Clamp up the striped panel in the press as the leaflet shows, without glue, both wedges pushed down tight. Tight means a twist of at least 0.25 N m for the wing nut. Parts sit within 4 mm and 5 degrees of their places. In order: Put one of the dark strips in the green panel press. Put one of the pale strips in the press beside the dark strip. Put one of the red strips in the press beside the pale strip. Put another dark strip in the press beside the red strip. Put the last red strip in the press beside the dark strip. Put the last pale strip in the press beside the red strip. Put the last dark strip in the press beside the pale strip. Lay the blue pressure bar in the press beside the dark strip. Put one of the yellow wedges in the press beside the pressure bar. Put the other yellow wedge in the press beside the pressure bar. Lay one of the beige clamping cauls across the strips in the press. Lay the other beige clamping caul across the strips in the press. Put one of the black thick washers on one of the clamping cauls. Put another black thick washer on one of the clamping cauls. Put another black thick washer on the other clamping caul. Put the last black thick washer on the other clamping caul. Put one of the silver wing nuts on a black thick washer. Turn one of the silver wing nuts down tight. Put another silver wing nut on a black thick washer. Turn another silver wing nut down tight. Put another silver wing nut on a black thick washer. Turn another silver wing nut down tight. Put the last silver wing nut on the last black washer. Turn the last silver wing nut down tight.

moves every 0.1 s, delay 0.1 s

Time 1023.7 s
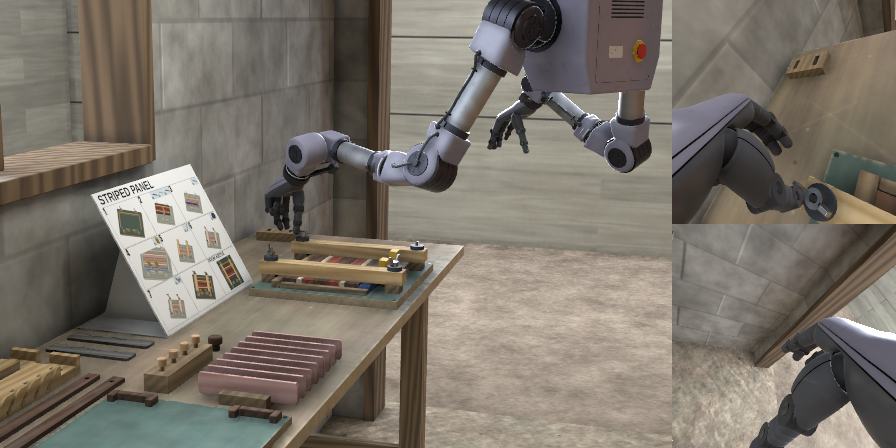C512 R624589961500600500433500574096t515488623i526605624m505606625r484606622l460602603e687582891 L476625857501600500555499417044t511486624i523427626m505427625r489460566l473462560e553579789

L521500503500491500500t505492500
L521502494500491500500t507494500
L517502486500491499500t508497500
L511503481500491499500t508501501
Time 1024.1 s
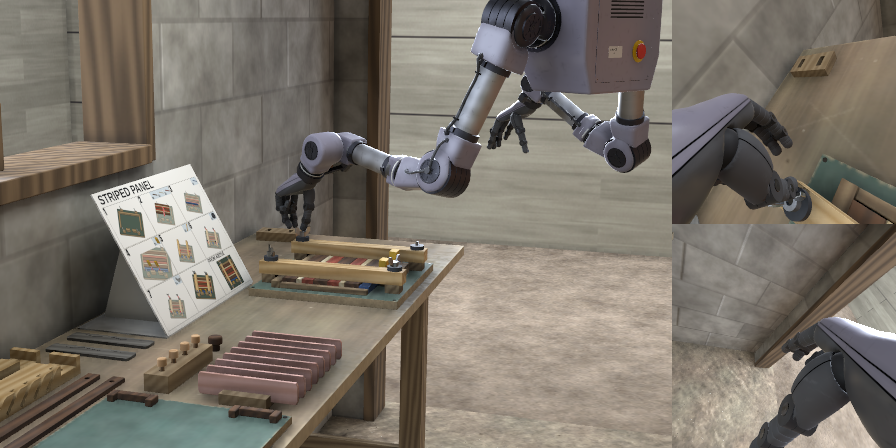C512 R623589961500600500433500574096t515488623i526605624m505606625r484606622l460602603e687582891 L482624857500600500565500424031t512473623i523427626m505427625r489460566l473462560e560582790

L501503477500491500500t504505501
L491503479500491500500t502507501
L483501487500491500500t499508501
L484501493500493500500t497507501
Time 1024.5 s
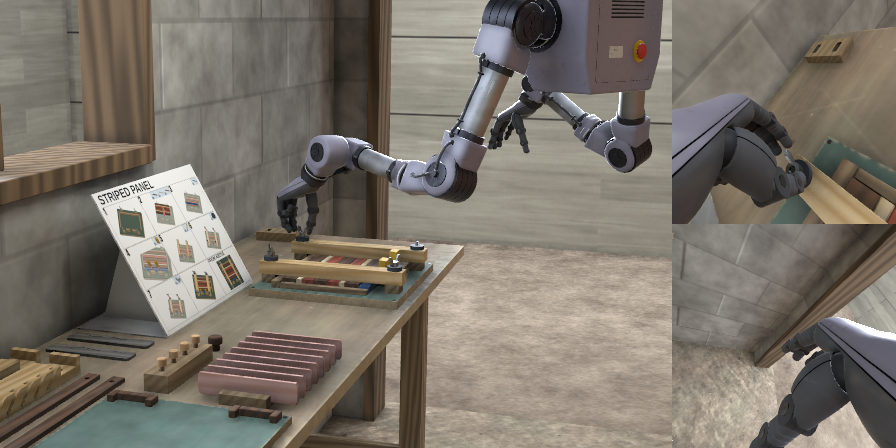C512 R624589961500600500433500574096t515488623i526605624m505606625r484606622l460602603e687582891 L481625849501600501575500434034t521476624i523427626m505427625r489460566l473462560e562583783

Lt495504501
Lt494501500
L499499500t494499500
Lt495497500
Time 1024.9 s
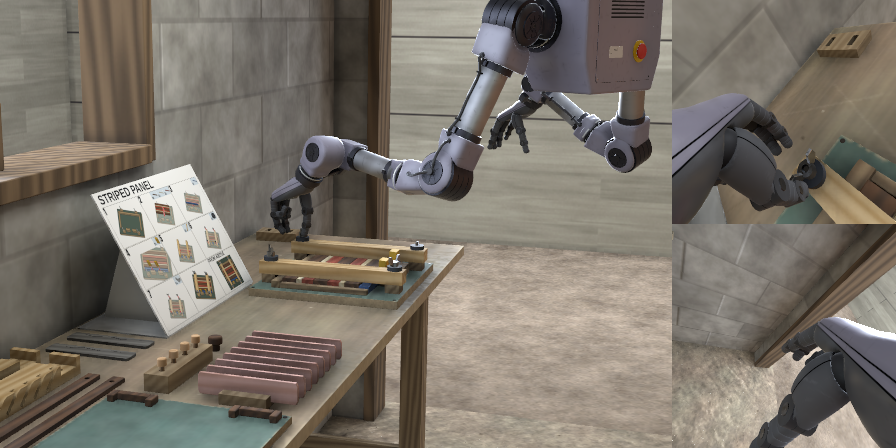C512 R624589961500600500433500574096t515488623i526605624m505606625r484606622l460602603e687582891 L478625848501600501578500437042t517484625i523427626m505427625r489460566l473462560e560582783

L494500501499498500500
L486500503500495500500t497495499
L484500508500492500500t499495499
L488499514500491500500t500494499
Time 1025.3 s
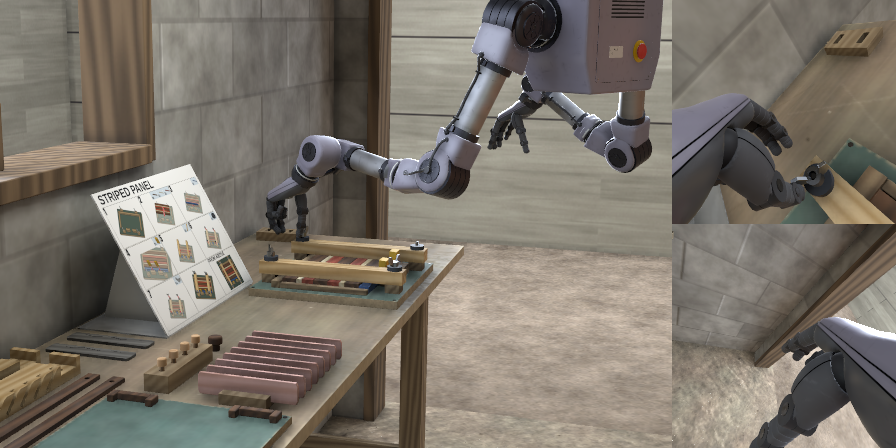C512 R624589961500600500433500574096t515488623i526605624m505606625r484606622l460602603e687582891 L474625849501600500581500441042t513484625i523427626m505427625r489460566l473462560e559582785

L498499519500491500500t502494499
L507500519500492500500t504495499
L514500514500492500500t504495499
L519501507500491500500t505497500
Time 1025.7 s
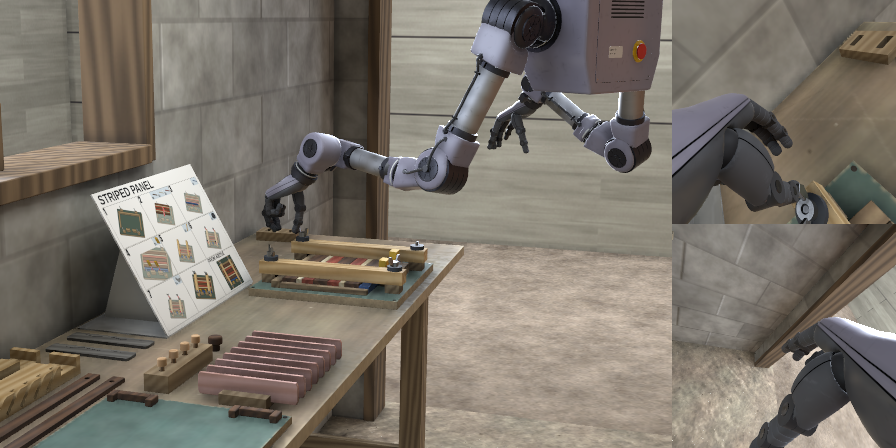C512 R624589961500600500433500574096t515488623i526605624m505606625r484606622l460602603e687582891 L474625855501600500588499452037t512479624i523427626m505427625r489460566l473462560e559581794

L521502499500491500500
L520503490500491500500t504503501
L514503482500491500500t503505501
L507503478500491500500t501507501
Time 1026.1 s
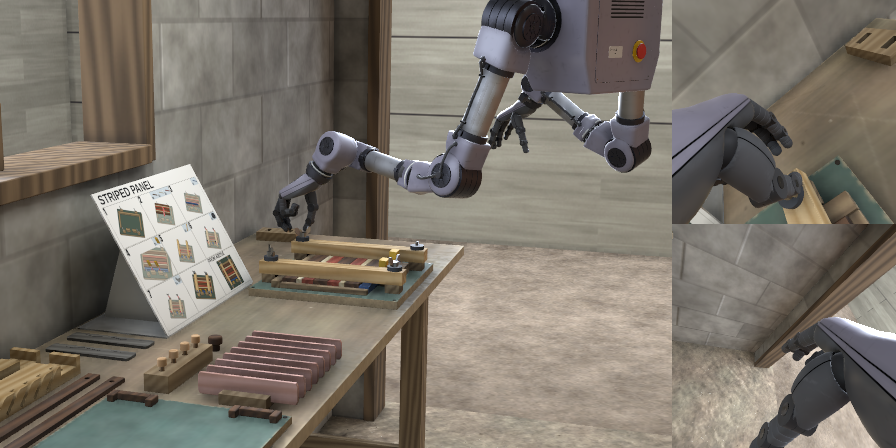C512 R624589961500600500433500574096t515488623i526605624m505606625r484606622l460602603e687582891 L481625854500600501593500464031t517473623i523427626m505427625r489460566l473462560e567584795

L497502478499491499500t499508501
L488501480499492499500t497507501
L482500487500492500500t496505501
L480499495500491501500t495502500
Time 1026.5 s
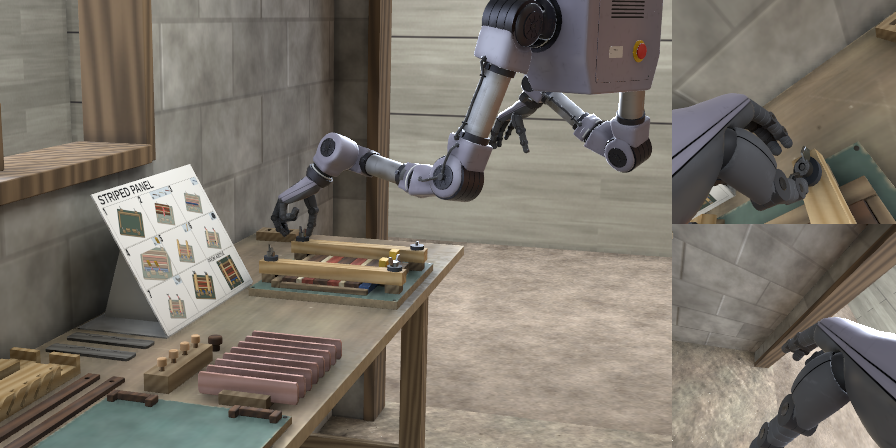C512 R624589961500600500433500574096t515488623i526605624m505606625r484606622l460602603e687582891 L479625845501600500597499477041t519483625i523427626m505427625r489460566l473462560e567585790

L481499504500492500500
L485499512500492500500t497496500
L492499516500492501500t498493500
L502500518500491501500t500491500
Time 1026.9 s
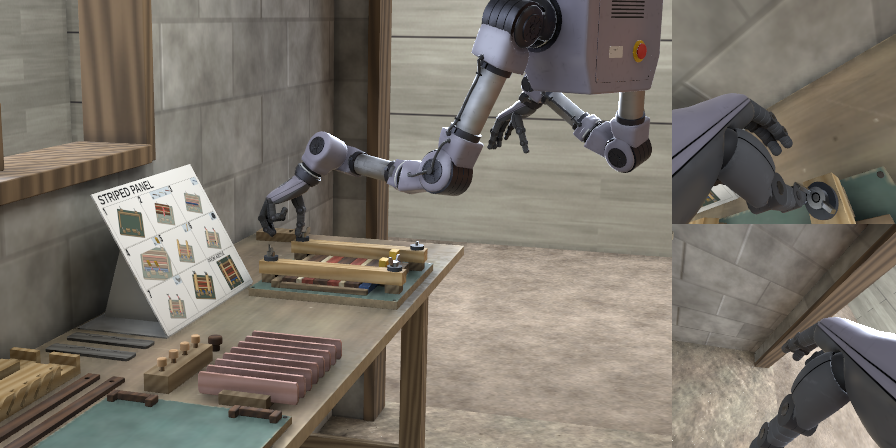C512 R624589961500600500433500574096t515488623i526605624m505606625r484606622l460602603e687582891 L472625847501600501599499490045t512487625i523427626m505427625r489460566l473462560e562582795

L506500514500493500500t503490499
L505500510t508493499
L502497504t508497500
L499489501t509498500
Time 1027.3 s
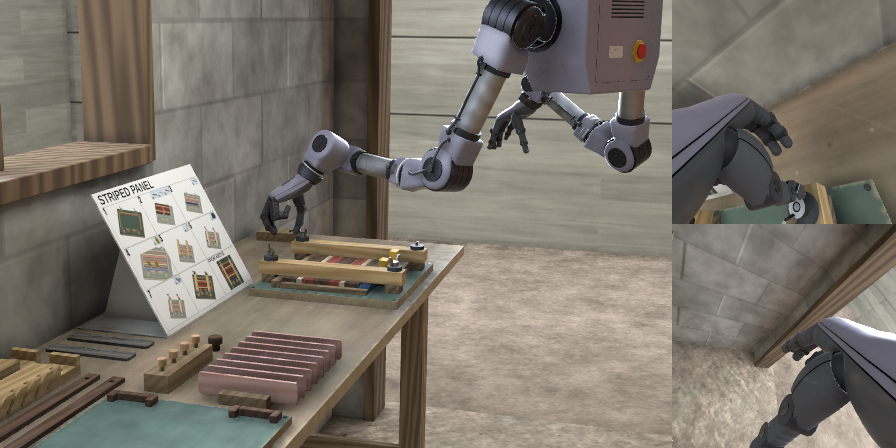C512 R624589961500600500433500574096t515488623i526605624m505606625r484606622l460602603e687582891 L473625851501600500600499497035t509477624i523427626m505427625r489460566l473462560e563582801

L505486499t508501501
L516489495
L524496491t502503500
L525500491t498504500
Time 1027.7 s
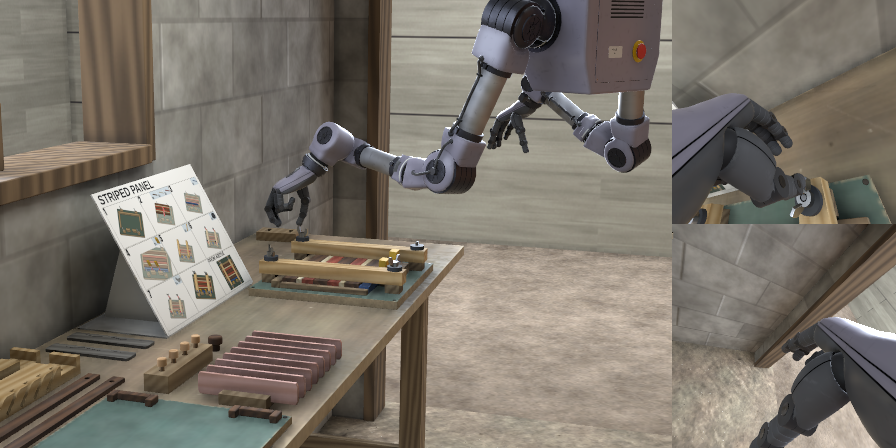C512 R624589961500600500433500574096t515488623i526605624m505606625r484606622l460602603e687582891 L477620850500600501600500497034t519476624i523427626m505427625r489460566l473462560e564583800

L519501494t497503500
Lt497502500
L501500500t498501500
hold
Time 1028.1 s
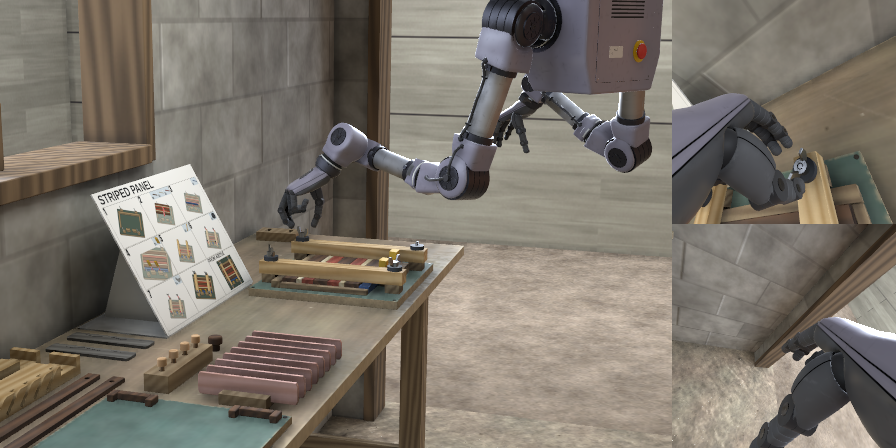C512 R624589961500600500433500574096t515488623i526605624m505606625r484606622l460602603e687582891 L483620848500600501600500497037t516479624i523427626m505427625r489460566l473462560e571585796

hold
L501502500500495500500t500497500i500505499m500503500
L500504500500492500500t500496500i499506499m500504500
L500506501500495500500t500496500i499506500m500504500
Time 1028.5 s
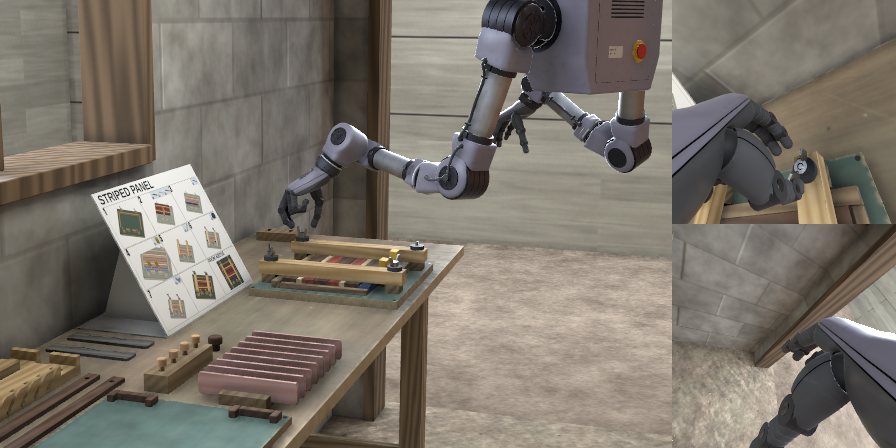C512 R624589961500600500433500574096t515488623i526605624m505606625r484606622l460602603e687582891 L483621848501600501600499502035t515478624i523429625m505428625r489460566l473462560e571585797

L500507500500498500500t500496500i500504500m500504500
L500508499i500504500m500504500
L500507499500502500500t500497500m500504500
L500504500500513500500t500497500i500502500m500504500
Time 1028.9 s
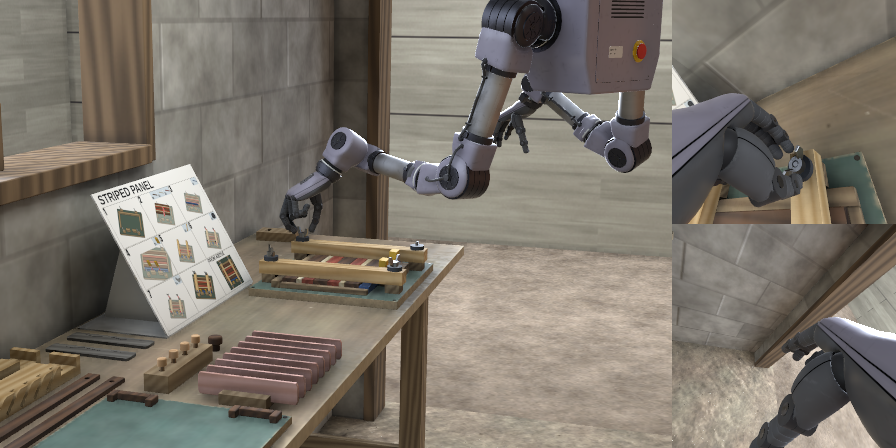C512 R624589961500600500433500574096t515488623i526605624m505606625r484606622l460602603e687582891 L483624848501600501600499505025t515474624i522435625m505433625r489460566l473462560e571585798

L499501500500524500500t500501500i500499500m500499500
L499500500500529500500t500491498i500505499m500504499r500500499l500500499
L499500500500531500500t499500500i500501500m500501500r500500501l500501500
L499499500501531500500t500498500m500501500
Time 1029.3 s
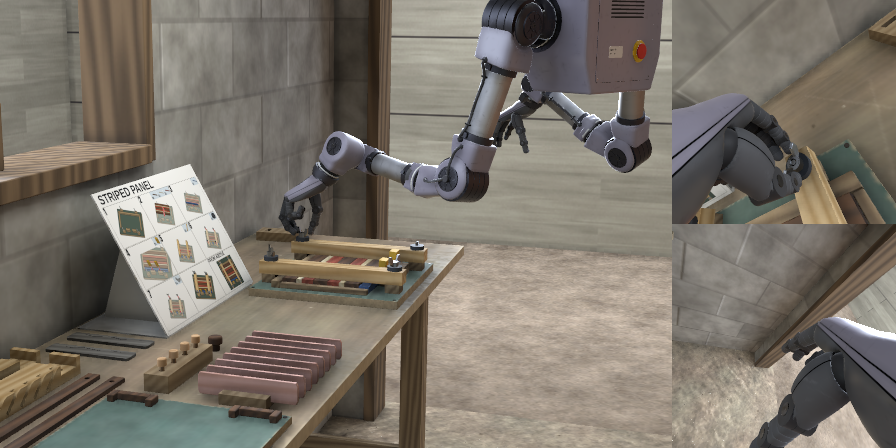C512 R624589961500600500433500574096t515488623i526605624m505606625r484606622l460602603e687582891 L483625848501600500595499470020t516471624i522436625m505436625r489460566l473462559e570585791

L499499500501531500500t501486496i499507498m500505498r500500498l500500499
L499500501500531500500t502474490i499513495m500511495l500500497
L499500501500531500500t501475491r500500497
L499499501501531500500t499484494i499513496m500506498r500500497l500500497
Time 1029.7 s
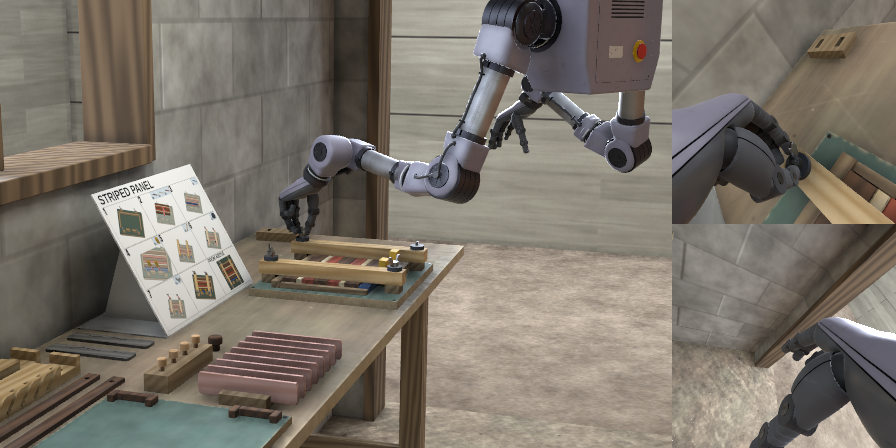C512 R624589961500600500433500574096t515488623i526605624m505606625r484606622l460602603e687582891 L483625848500600499572499430008t518464622i522438624m505444622r489460564l473463558e564584782

L498498501501530500500t498491498i499509498m500499501r500500497
L499498501501526499500t497496499i499507498m500496502r500500497l500500498
L499499501501522499500t497499500i500506499m500495503r500500497l500500498
L499499501500518500500t496501500i500504499m500495502l500499498
